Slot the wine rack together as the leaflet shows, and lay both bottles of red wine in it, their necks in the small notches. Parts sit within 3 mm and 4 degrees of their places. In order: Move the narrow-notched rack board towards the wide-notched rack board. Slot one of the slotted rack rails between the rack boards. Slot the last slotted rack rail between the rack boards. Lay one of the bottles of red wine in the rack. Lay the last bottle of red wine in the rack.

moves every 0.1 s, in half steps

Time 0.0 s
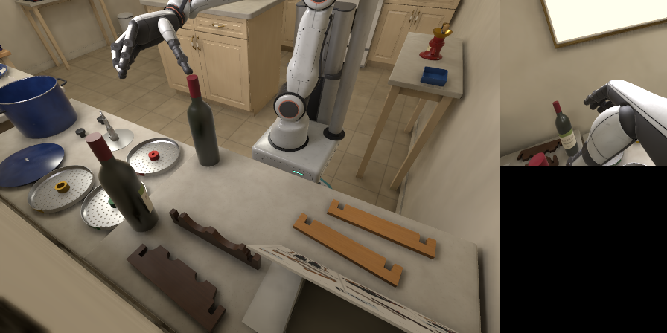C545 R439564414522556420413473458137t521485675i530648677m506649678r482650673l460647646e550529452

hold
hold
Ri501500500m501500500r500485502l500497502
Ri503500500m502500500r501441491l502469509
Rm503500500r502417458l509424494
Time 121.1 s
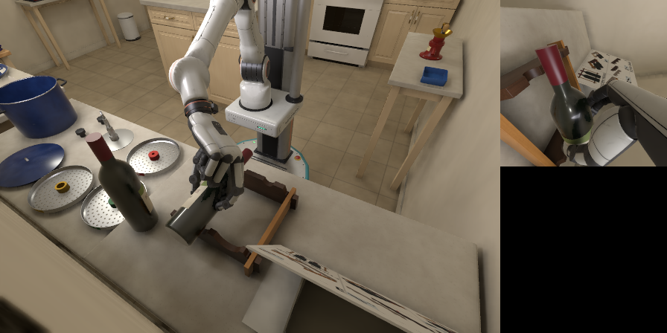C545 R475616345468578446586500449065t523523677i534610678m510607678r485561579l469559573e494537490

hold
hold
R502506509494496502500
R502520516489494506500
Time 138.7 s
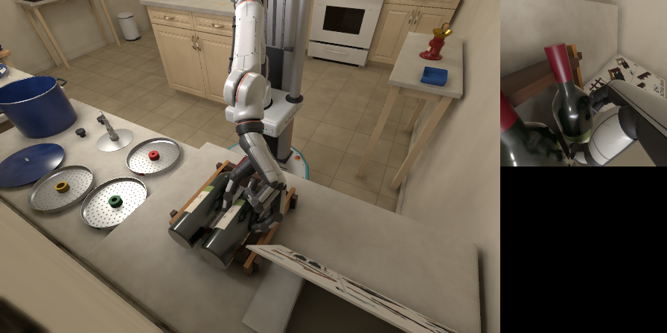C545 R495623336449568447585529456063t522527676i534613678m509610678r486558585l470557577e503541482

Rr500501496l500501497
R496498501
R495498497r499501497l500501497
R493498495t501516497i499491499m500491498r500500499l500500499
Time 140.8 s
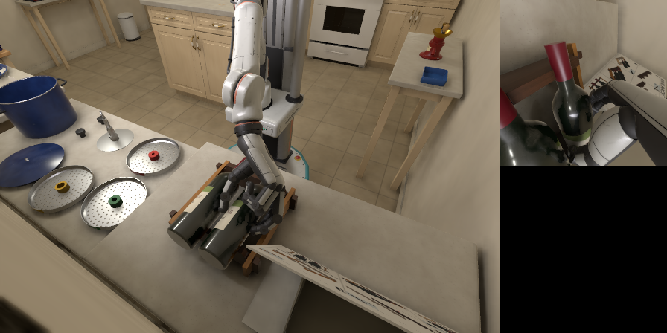C545 R494623335449568447585529456069t522524677i534616677m508611678r486557593l469556584e503542481

Rt500500499i500498500m500499499l501500500
Rt500512498i499491500m500494497r500501497l501500497
Rt501525495i499485499m500488496r500500496l501501496
Rt502530494i499484499m500484496r500500496
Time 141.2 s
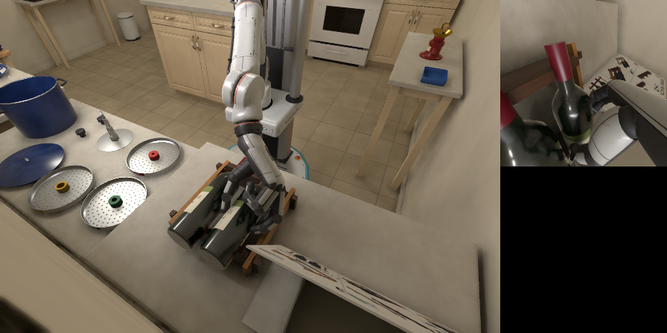C545 R494623335449568447585529456064t521526676i533614678m509610678r486557591l470556582e503542481

Ri499484498r500500496l501501496
Rt503532493i498481498m500482496r499500496
Rr499501496l500501497
Rr500501496l500501497
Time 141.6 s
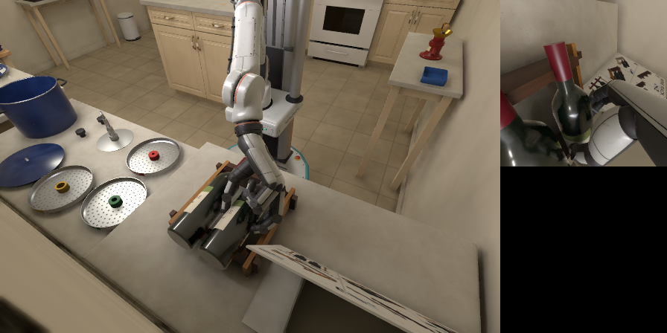C545 R494623335449568447585529455063t522527676i534613678m509609678r486557586l470557578e503542481

hold
Rr500501496l500501497
R497492502
R498484504r499502498l500501497
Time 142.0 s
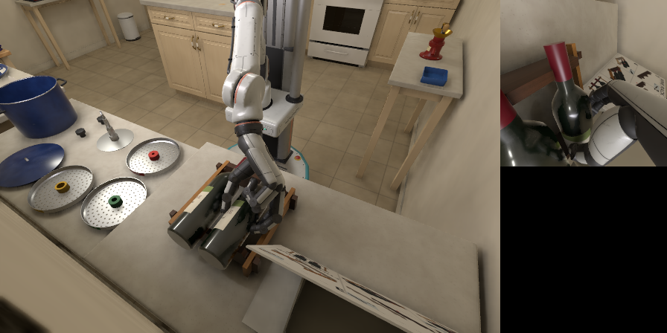C545 R494623335449568447585529456063t522527676i534613678m509609678r486558581l469559574e503542481

R496480501
R495482497498500501500i498481497r499502499
R495490497
R496498498
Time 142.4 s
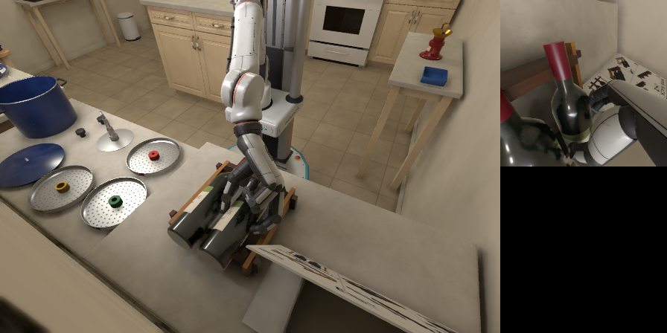C545 R494623334449568447585530456063t524527677i534613678m509609678r485560580l469559572e503542480

R496500501t500516497i499490499m500491498
Rt501500500i500501500m500500501r500499500
Rt501499500m500501500
Rt500499500i500502500m500502500
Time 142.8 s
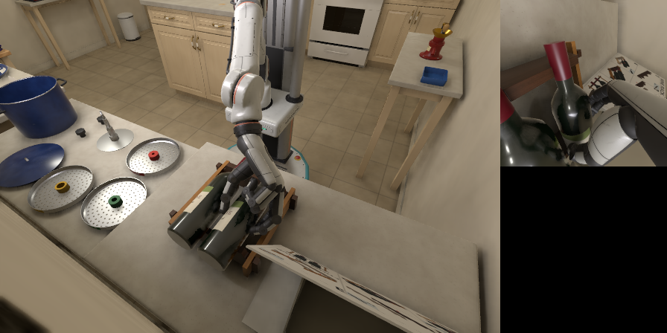C545 R494623334449568447585529456067t524525677i535615678m509611678r486559580l469559572e503542480

Rt500499500i500502500m500502500
Rt500498500i500502500m500502500
Rt499493500i499504500m500504500r500500504l501498505
R500498503t498494500i499502500r500499505l500498504
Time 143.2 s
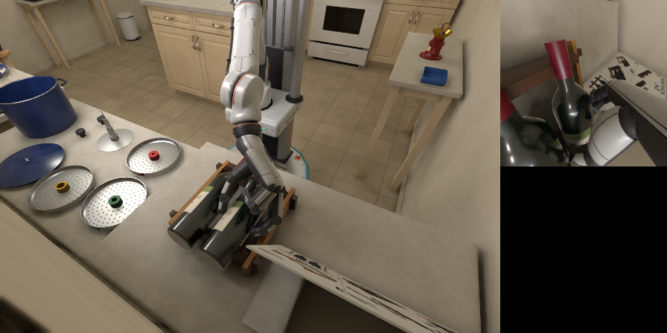C545 R493623334449568447585530456076t523520677i534619678m509615678r486559583l469558575e503542480

Ri499499500l501498508
Ri500497500m500499500r500499508l500499505
Ri500496500l500500504
Rr500499506l501500502
